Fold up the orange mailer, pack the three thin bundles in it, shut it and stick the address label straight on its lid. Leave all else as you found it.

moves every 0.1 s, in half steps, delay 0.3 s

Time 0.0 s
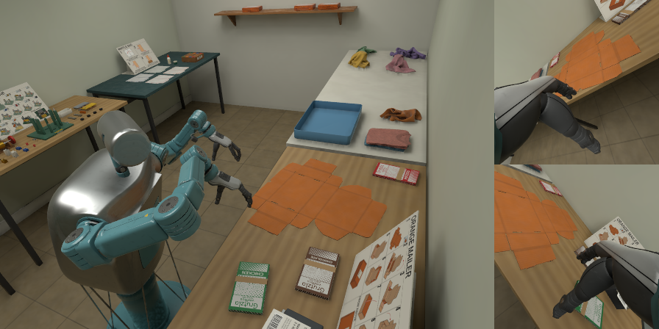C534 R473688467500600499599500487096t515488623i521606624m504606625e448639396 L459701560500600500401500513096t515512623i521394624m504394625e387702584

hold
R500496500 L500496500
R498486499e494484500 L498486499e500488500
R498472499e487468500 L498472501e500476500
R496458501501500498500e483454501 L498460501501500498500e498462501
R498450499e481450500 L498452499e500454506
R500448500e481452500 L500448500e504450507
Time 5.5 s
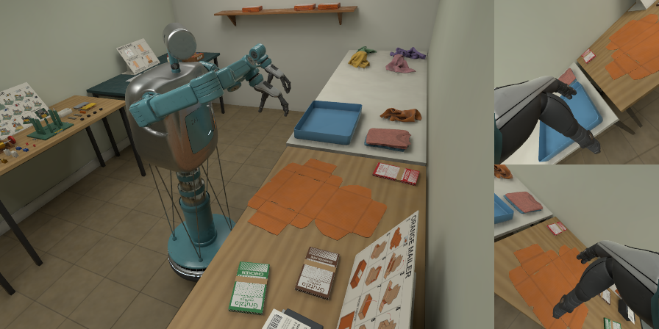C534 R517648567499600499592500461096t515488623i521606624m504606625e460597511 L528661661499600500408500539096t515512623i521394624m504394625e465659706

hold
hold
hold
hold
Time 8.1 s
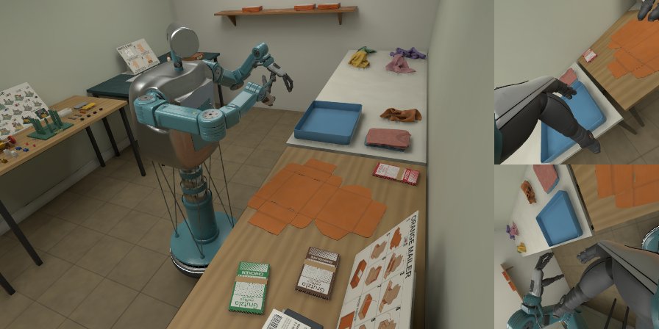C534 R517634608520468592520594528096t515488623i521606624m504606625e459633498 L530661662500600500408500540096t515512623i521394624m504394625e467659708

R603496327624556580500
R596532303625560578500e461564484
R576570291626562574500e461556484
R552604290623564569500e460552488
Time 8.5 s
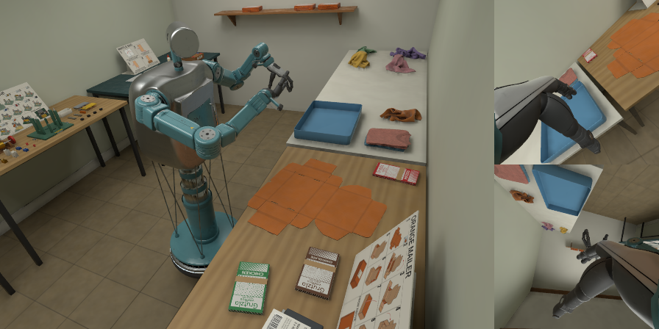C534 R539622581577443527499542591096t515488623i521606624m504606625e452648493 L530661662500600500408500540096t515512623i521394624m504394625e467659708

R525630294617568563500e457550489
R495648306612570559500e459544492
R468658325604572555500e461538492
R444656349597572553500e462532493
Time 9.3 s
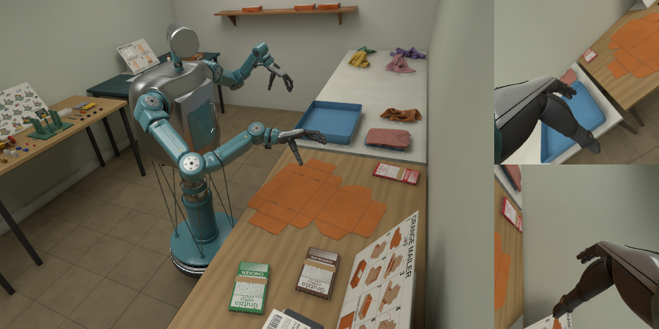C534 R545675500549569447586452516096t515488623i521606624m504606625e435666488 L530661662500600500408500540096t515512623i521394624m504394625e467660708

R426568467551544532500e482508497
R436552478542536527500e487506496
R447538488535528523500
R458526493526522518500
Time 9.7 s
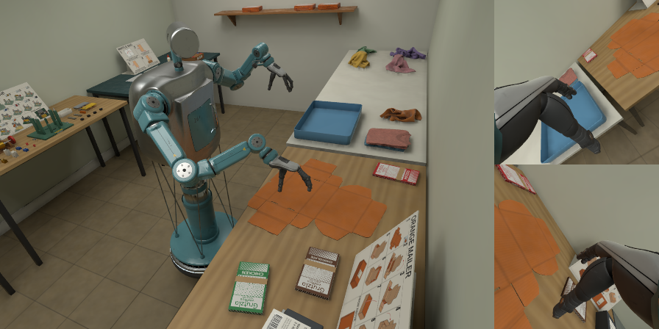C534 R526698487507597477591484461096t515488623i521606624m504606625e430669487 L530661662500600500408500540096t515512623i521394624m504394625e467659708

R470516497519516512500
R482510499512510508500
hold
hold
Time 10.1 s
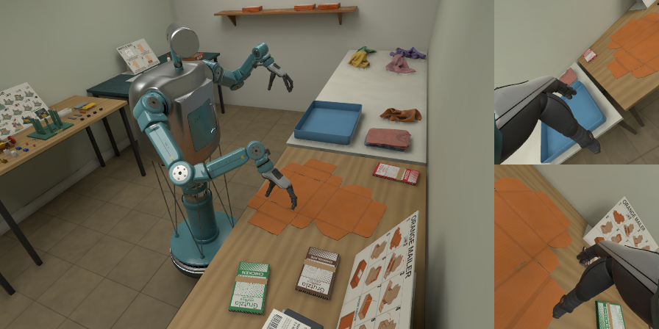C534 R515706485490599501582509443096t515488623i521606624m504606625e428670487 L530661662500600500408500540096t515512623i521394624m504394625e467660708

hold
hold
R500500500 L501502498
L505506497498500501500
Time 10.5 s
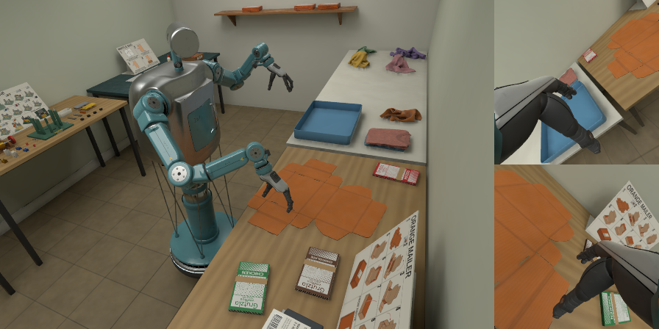C534 R513707485487599505580513441096t515488623i521606624m504606625e428670487 L530661662500600500408500540096t515512623i521394624m504394625e467660708

L512514493495498503500e507510492
L522522488492496506500e511518485
L529532480489496507500e515524477
L535542473487496509500e517528472
L541552462485498508500e523532465
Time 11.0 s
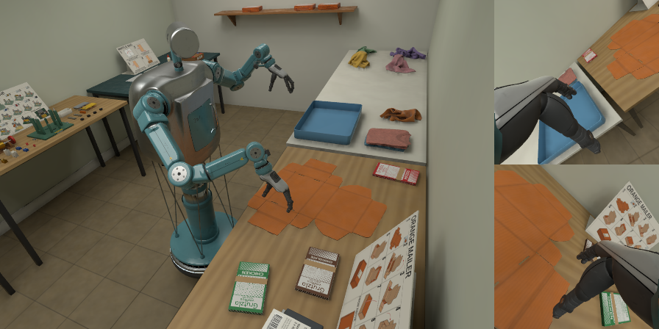C534 R513707485488599505580513441096t515488623i521606624m504606625e428670487 L533665660496600496408498538096t515512623i521394624m504394625e469661706

L545558449486498510500e529534459
L547564437488500511500e534534452
L547566422488502511500e538532445
L546568410491504510500e542528438
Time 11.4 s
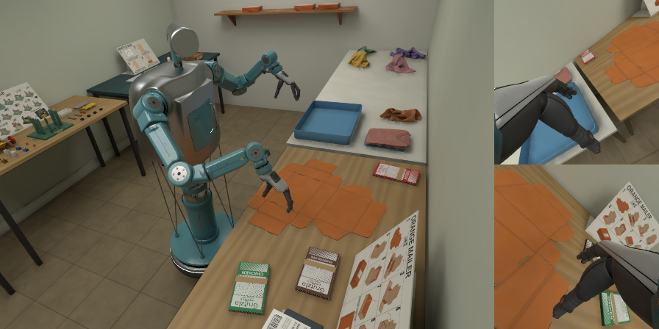C534 R513707485487599505580513441096t515488623i521606624m504606625e428670487 L542676651489598486407495537096t515512623i521394624m504394625e474668699

L544568396495506509500e546522432
L538566388500508506500e546516431
L532560382503512503500e547510429
L526554382508514500500e547504429
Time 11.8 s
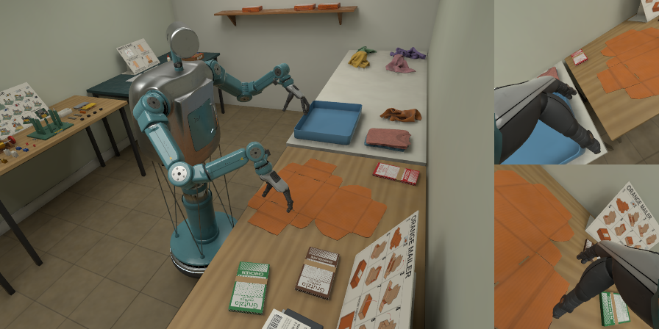C534 R513707485487599505580513441096t515488623i521606624m504606625e428670487 L551690631480596482409489541096t515512623i521394624m504394625e483673686

L522546386511514497500e547496429
L518538393512516493500e542490431
L517530405514516490500e538484438
L515524417516514488500e534482443
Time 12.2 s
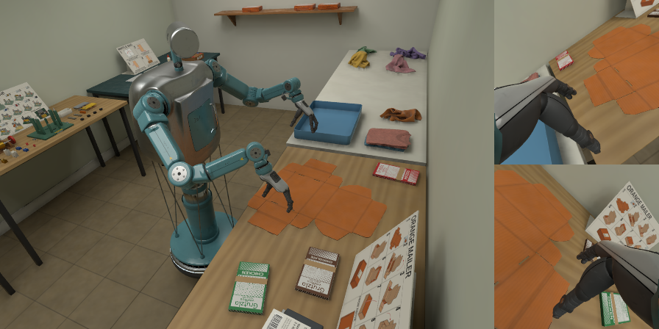C534 R513707485487599505580513441096t515488623i521606624m504606625e428670487 L556700610478597489413485548096t515512623i521394624m504394625e494674671

L513518431516512488500e528480450
L511512443514512488500e521482458
L509506457510510488500e516484467
L507504471507506490500e513488477
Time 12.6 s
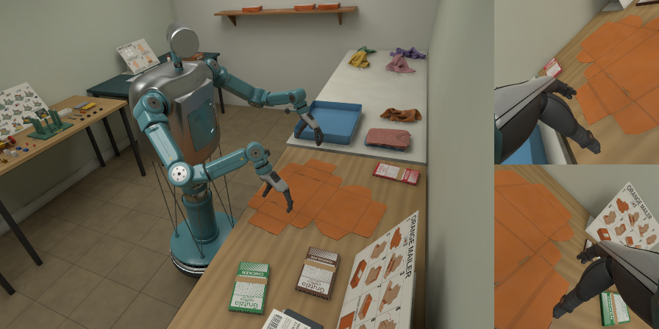C534 R513707485487599505580513441096t515488623i521606624m504606625e428670487 L559706592484599503418485555096t515512623i521394624m504394625e501670658

L506500481506504494500
hold
L501500498
hold
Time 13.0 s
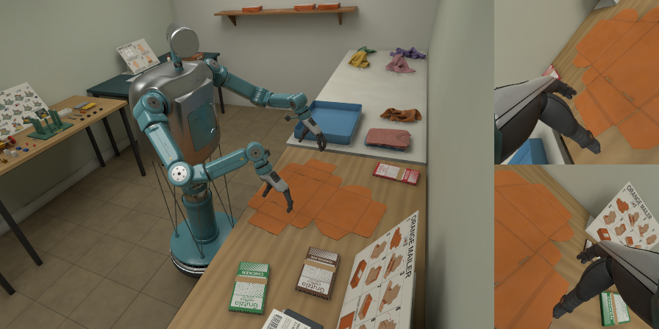C534 R513707485487599505580513441096t515488623i521606624m504606625e428670487 L561707585491599511420486559096t515512623i521394624m504394625e504667653

L500500500
Rm500499500
R500518500t500506501i500494501m500494500 L500518500
R500546500t500511501i500489501m500488500 L500546500
R500566500t500511501i500488501m500488500 L500566500
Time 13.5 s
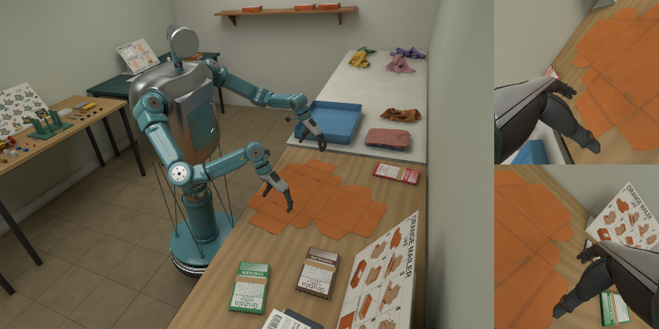C534 R513707485487599505580513441096t515488623i521606624m504606625e428670487 L561707585491599511420487559096t515512623i521394624m504394625e504667652

R498570499t500513500i500488500m500488500 L501570498
R498552499t500505500i500498500m500499500 L500552500499500498500
R500524500t500517501i500490501m500495500 L498526499
R500506500t500503500i500497500m500496500
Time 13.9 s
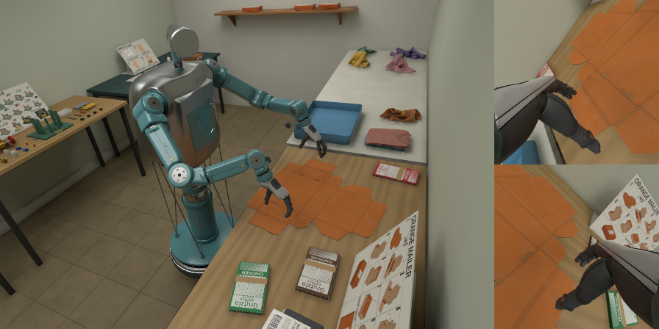C534 R513720485487599505580513441074t515502624i521591626m504592625e427674489 L562720585491599511420486559096t515512623i521394624m504394625e502670651

Rt500511500i500493500
R500500500t500496499i500503499m500499500
Ri500502500m500499500e502506507
Re503520526
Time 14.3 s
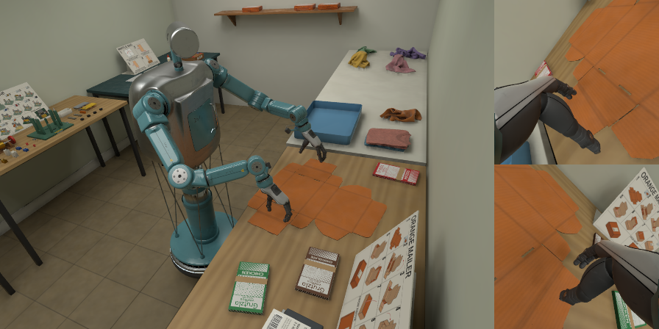C534 R513722485487599505580513441062t515510625i521586626m504588625e426675490 L561722585492599510420487559096t515512623i521394624m504394625e500672651

Re504532543
Re506534550
R500500500e509532553
Re510528555
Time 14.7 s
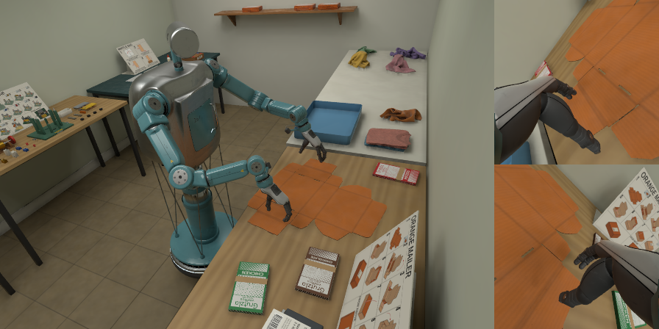C534 R513722485488599505580513441066t515507624i521588626m504587625e426678495 L561722585492599510420487559096t515512623i521394624m504394625e500671651

Re513524558
Re512516550
hold
hold
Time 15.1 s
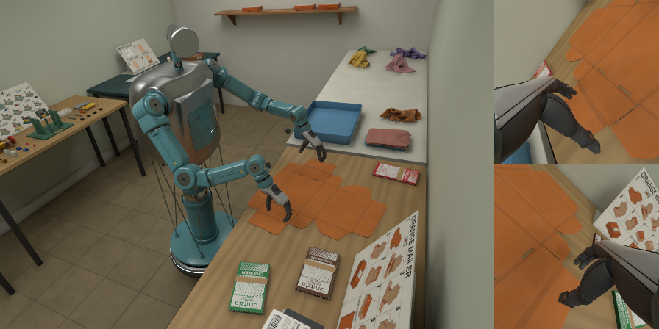C534 R513722485488599505580513441066t515507624i521588626m504587625e428684506 L561722585492599510420487559096t515512623i521394624m504394625e501672651

hold
R512522493503500505500e513488485 L502524501
R522544488506500508500e525474472 L502544501
R518548489506500508500e521474473 L502550499
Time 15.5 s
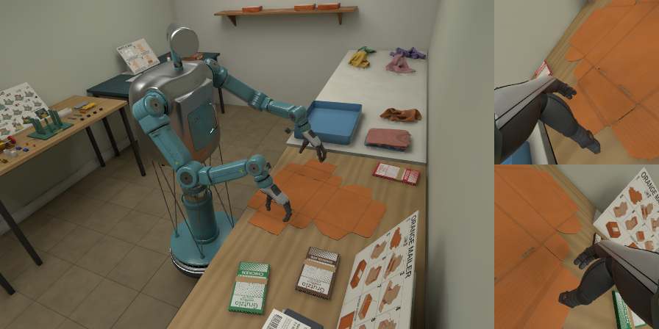C534 R513722485487599505580513441066t515507624i521588626m504587625e429685510 L562722585492599510420488559096t515512623i521394624m504394625e500671651

R507536496e508484480 L502540499
R498522508502500501500 L500528500
R488514517 L495518503
R478508523500496500500 L475514513501496502500
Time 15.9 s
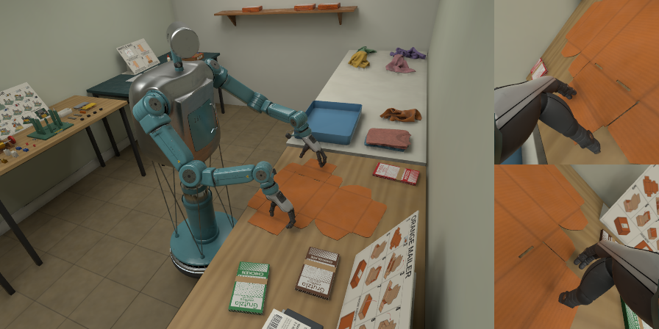C534 R516731484482598508579519442066t515507624i521588626m504587625e433681505 L562732585492599510420488559096t515512623i521394624m504394625e499673649

R468506524500494500500 L451512523501494502500
R462506522502492501500i500498499 L432512531503492503500
R458506521501490502500 L422510537503490505500m501506502
R458504521501488502500i500497499 L419510538503488505500m501507502
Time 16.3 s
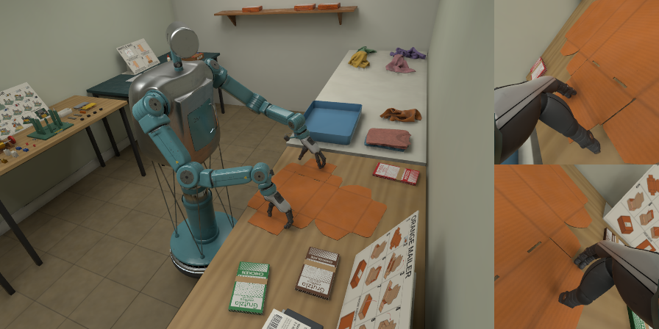C534 R511732488483598508581518444067t515507624i521589626m504587625e428684505 L556732588494599509418490557096t515512623i521394624m503389624e496676653

R458504521501488502500i500498500 L420510536503488505500m501508502e467514555
R461504519501490502500 L418510536502490507500m501509502
R461504519501490502500 L418510536504490507500m501509502
R460504521501488502500i501498501 L418512536504490507500
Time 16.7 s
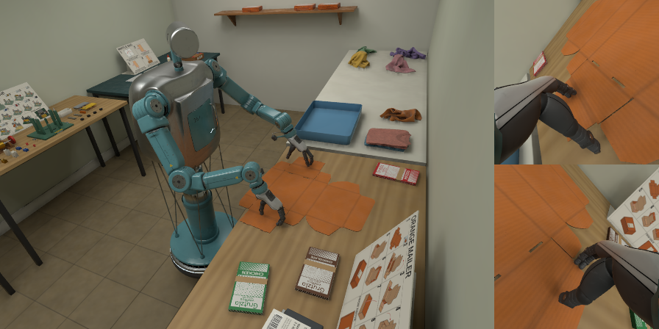C534 R504732492483598507585518450066t515507624i521587625m504587625e419688504 L542732594494600508414491551096t515512623i521394624m504390624e488681666

R460504521501488502500 L418512536504490507500m501508503
R465504519501490502500 L427512532504490507500m501508503
R471502514501492502500 L439510527504492507500
R483496507 L461504517504494507500m500510502
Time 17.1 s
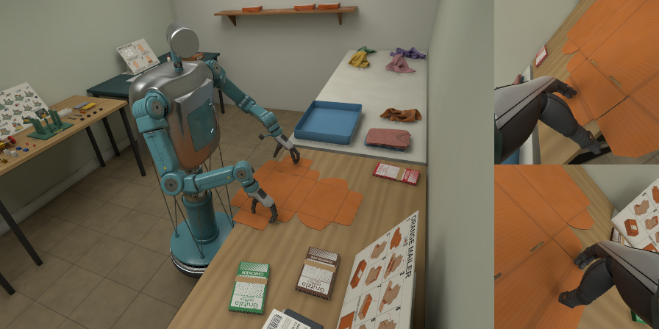C534 R495732496482598505589518457066t515507624i521587625m504587625e411690504 L524732601493600507411491544096t515512623i521394624m504391625e480682676

R496486501 L483492509
R506466502500496500500 L501466502501494511500m500508501
R510448509500490494500i499501500 L516438495494486513500m500501500
R503458530500482487500 L533442487486470519500m499495499
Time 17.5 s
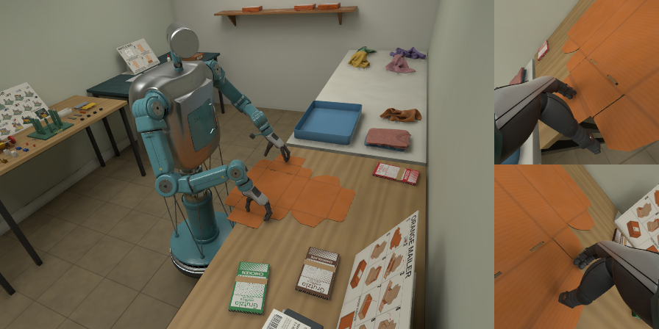C534 R493730497482598505590519460065t515507624i522586626m504587625e407691503 L518731604491599508409488540096t515512623i521394624m505399627e476683679

R495480551500476481500 L550462482480456525500m499493499
R491496562501472477500i500501500 L556474480475450528500
R491498564501470475500 L557476478475448528500m500497499e521502458
R491500564501470475500 L556478480475448528500
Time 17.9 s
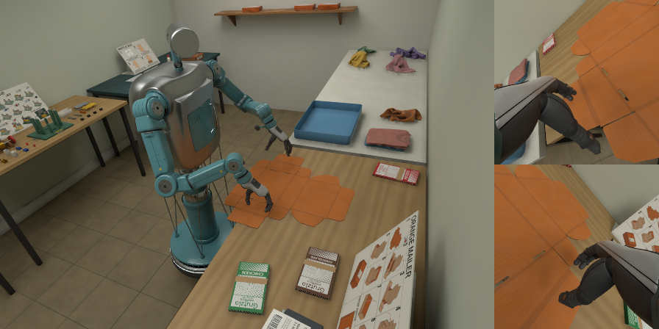C534 R493723505492600502596508473065t515507624i521586626m504587625e405691502 L526720600476597492404478519096t515512623i521394624m504395626e480683674

R491500564501470477500 L556480480475448528500
R489500564501470477500 L554482481475448528500
R490500562501470477500 L555480479475448528500
R490500562501472475500 L554482481475448528500
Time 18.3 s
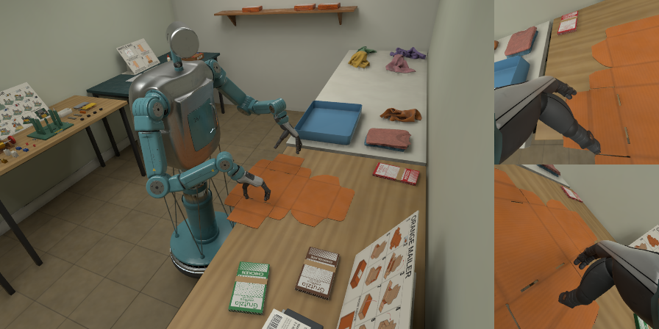C534 R492723517507600502599493492066t515507624i521587626m504587625e395692504 L535716595466588466408461493096t515512623i521394624m504394625e485683665

R491502562501472475500 L553486478473448527500
R492506560501472477500 L551494478475448528500
R492510552500476481500 L551502478475448526500
R494518534500484487500 L551510478475448526500
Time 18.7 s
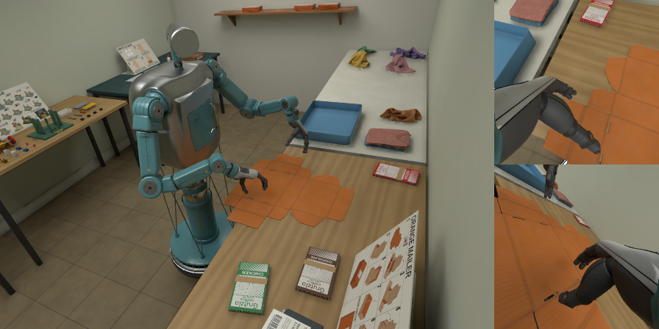C534 R491722532526596506595474515066t515507624i521587626m504587625e387692505 L548711589468568434430436468096t515512623i521394624m504393625e488683655

R497524518500490492500 L549516477475448528500
R498528508 L549520477475448528500
R499528502 L549522477475448528500e513488472
R500522500 L547522475475448528500e518484482
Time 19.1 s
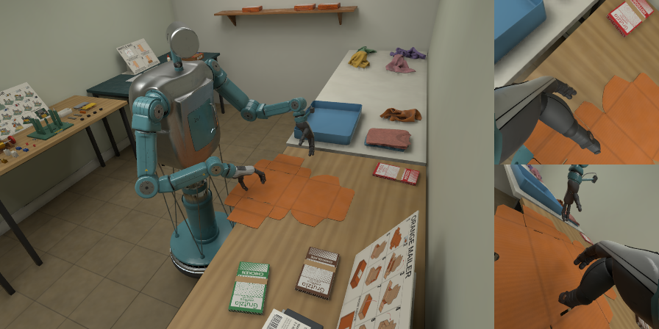C534 R490726538533594509591466525066t515507624i521587626m504587625e384692505 L558712584482551416455420461096t515512623i521394624m504394625e490682646

R500516500 L547522475475448526500e519482487
R500514500 L547520475475448526500e517482478
R500514500 L545518476477452527500
R500510500 L528512483487468517500
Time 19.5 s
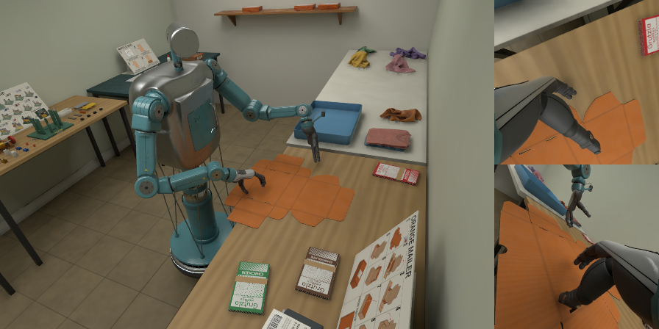C534 R490730539533594509590465526066t515506624i521587626m504587625e383692505 L569716578508533406488407467096t515512623i521394624m504393625e494679641

hold
Rt500500501 L502500501500498500500
hold
L500500500
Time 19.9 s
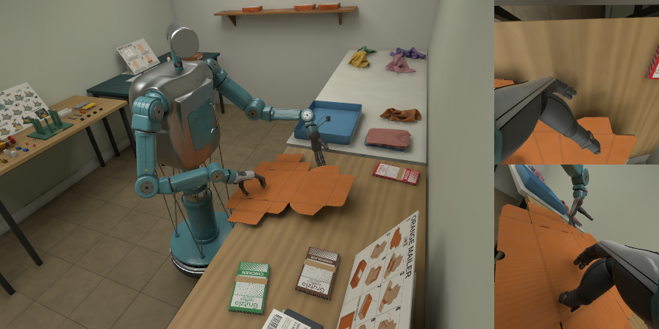C534 R490732539533594509590466526065t515507624i521587626m504587625e383692506 L576718575526524407507403476096t515512623i521394624m504393625e496676636

Rt501499500
hold
L502502492
L507502469500502500500
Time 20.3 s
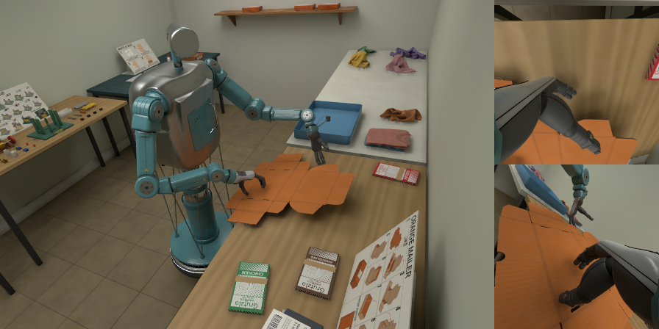C534 R490732539533594509590466526065t515507625i521587626m504587625e383692506 L576718575526524407507403477096t515512623i521394624m504393625e496676636

L513500445500504500500
L515500436500504500500
L517502438500504500500
Rt501498500 L513500452500504500500
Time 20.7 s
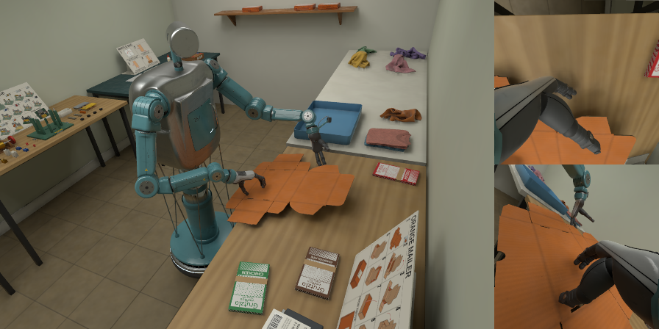C534 R490731539533594509590466526065t515507625i521587626m504587625e383692506 L578718569525524406506403477096t515512623i521394624m504393625e498672631

L505500470502502499500e538406459
L497502489e523442480
L498502499502500501500e509478492
Le501496496
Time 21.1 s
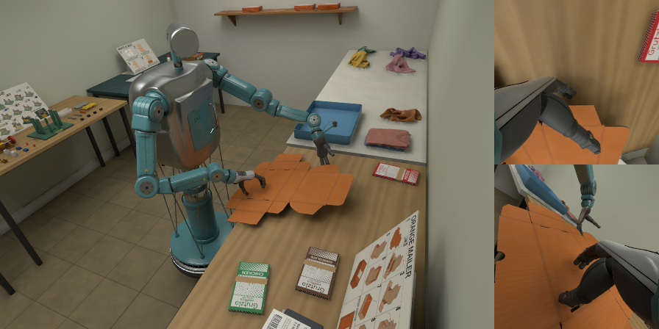C534 R490732539533594509590466526065t515507625i521587626m504587625e383692506 L580718559522524405505403477096t515512623i521394624m504393625e507654621

hold
Rt501498499
L498500499
R501504498 L499500498e495514503
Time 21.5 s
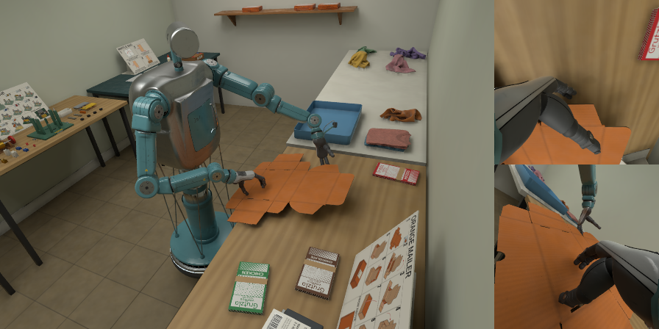C534 R490732539533594509590466526066t515507625i521587626m504587625e383692506 L580718559522524406505403476096t515512623i521394624m504393625e508651620

R501506498501500502500
hold
Rt501499501
R500504500
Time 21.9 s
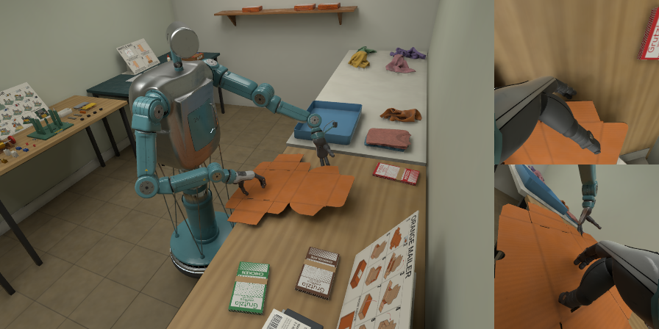C534 R490732538532594510591466526066t515506624i521587626m504587625e384692505 L580718558522525406505403476096t515512623i521394624m504393625e507652620

hold
hold
hold
hold
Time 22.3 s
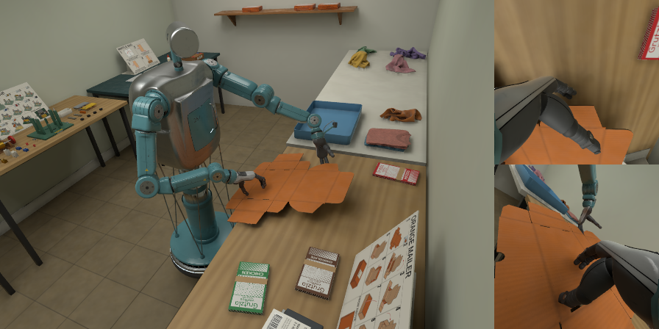C534 R490732538532594510591467526066t515506624i521587626m504587625e384692505 L580718558522525406505403476096t515512623i521394624m504393625e507652620

Le507484498
R499504502t500499500 L499500502 B501500499
R499504502500500500500 L499500504 B501500498
R499502502 B501500498
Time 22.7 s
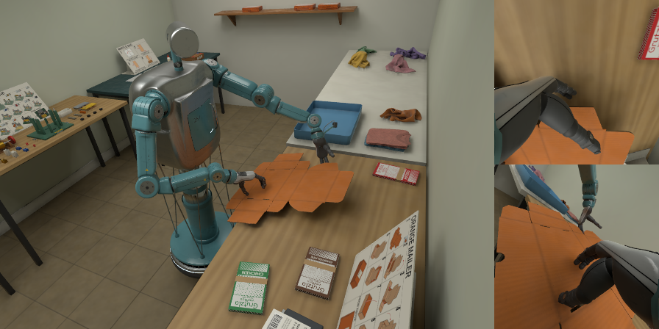C534 R490732539532594510591467526066t515506625i521587626m504587625e384692505 L580718558522524406505403476096t515512623i521394624m504393625e508651620

R498502501
hold
L500500500
hold
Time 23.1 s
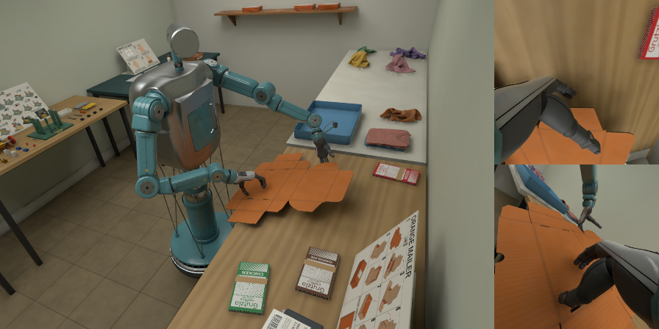C534 R490732539532594509591466525066t515506625i521587626m504587625e384692506 L580718558522524406505403476096t515512623i521394624m504393625e509648620

hold
R500500500 L504502516
L508502530499502502500
L508502536
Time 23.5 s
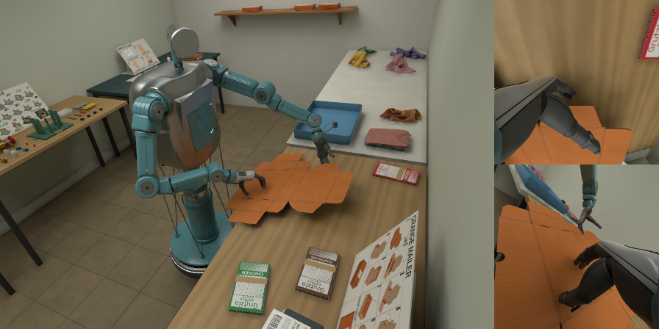C534 R490732539532594509591467525066t515507625i521587626m504587625e384692506 L580718558522525406505403476096t515512623i521394624m504393625e509648620

L506502523
L502500507
Rt501499500
hold
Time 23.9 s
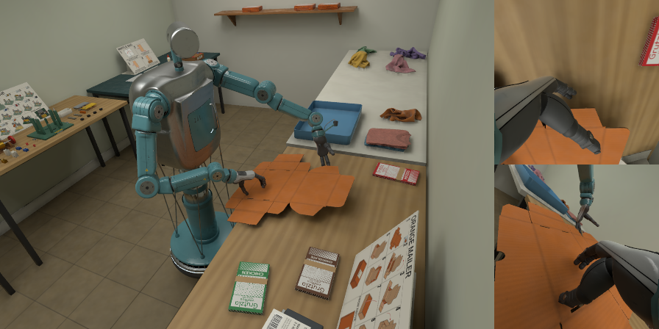C534 R490731539532594509591467525066t515506624i521587626m504587625e384692506 L581719564521524405506403476096t515512623i521394624m504393625e511648623

hold
R499504502 B501500499
R497504510500498500500 B504500495
R494504519500496500500 B507500490
R492504525500494500500 B510500486
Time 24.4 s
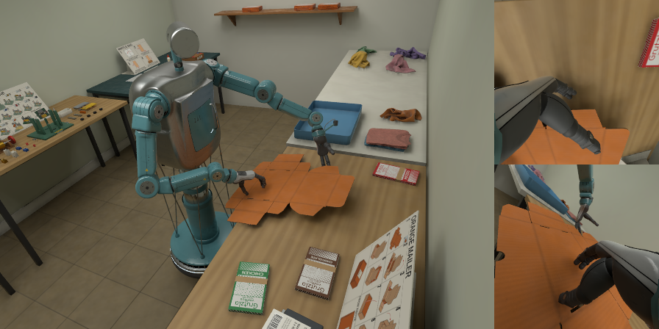C534 R490731539532594509591467525066t515506624i521587626m504587625e384692506 L581719564521524405506403476096t515512623i521394624m504393625e511648623

R491502529500492500500t502499500 B512500484
R491502529500492500500 B512500484
R492502525 B510500485
R494504519502496501500 B507500489
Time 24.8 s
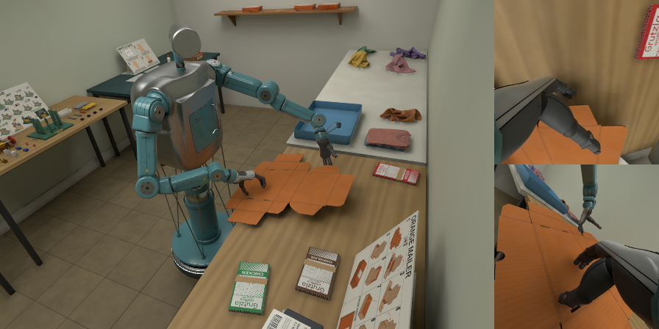C534 R490731539532594509591467526066t515506624i521587626m504587625e384693506 L584719554517524404505403476096t515512623i521394624m504393625e515648617

R496502511 B504500494
hold
hold
R500500500
